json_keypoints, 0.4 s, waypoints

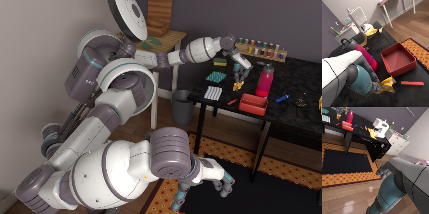R 112 -732 1034, 0 0 -100, 100 0 0, 119, tips 21 -14 152, 30 130 154, 6 130 155. L 894 4 862, 0 0 -100, -72 69 0, 0, tips 22 -47 154, 26 -66 155, 9 -56 79. Base. Camera -211 -1102 1643, 38 73 -56, 90 -43 5
{"right": {"points": [112.3, -731.7, 1153.5, 42.7, -731.7, 1033.6, 181.7, -731.7, 1033.5], "thumb": [21.2, -13.6, 151.9], "index": [30.0, 129.6, 153.6], "middle": [5.7, 130.3, 154.5]}, "left": {"points": [893.6, 3.1, 981.9, 886.5, 10.6, 861.9, 901.0, -3.2, 861.8], "thumb": [21.6, -46.5, 154.4], "index": [25.7, -65.7, 155.5], "middle": [9.0, -56.2, 78.6]}, "base": [0.0, 0.0, 0.000]}

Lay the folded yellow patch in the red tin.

{"right": {"thumb": [21.2, -13.5, 151.9], "index": [30.0, 129.5, 153.6]}, "left": {"points": [892.2, 2.4, 988.8, 885.4, 9.4, 868.8, 899.9, -4.4, 868.9], "thumb": [21.8, -58.0, 151.3], "index": [26.5, -55.9, 152.9], "middle": [9.0, -56.4, 78.6]}, "base": [0.1, 0.0, 0.000]}
